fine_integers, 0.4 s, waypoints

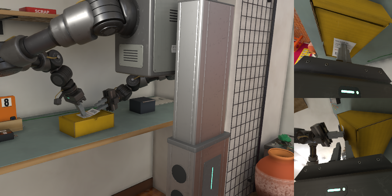R 468 29 98, -20 96 -20, 1 -21 -98, 14. L 457 118 85, 2 -48 -88, 100 4 0, 0. Base. Camera -597 725 415, 70 -68 -21, -69 -72 2
46767,2947,9760,-17727,-1608,1717,1430,45740,11819,8543,18948,19787,-4776,0,0,0,0

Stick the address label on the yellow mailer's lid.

46893,-4123,12760,-17673,-1543,1828,1430,45760,10688,9343,18964,19834,-4773,0,2,-1,-6
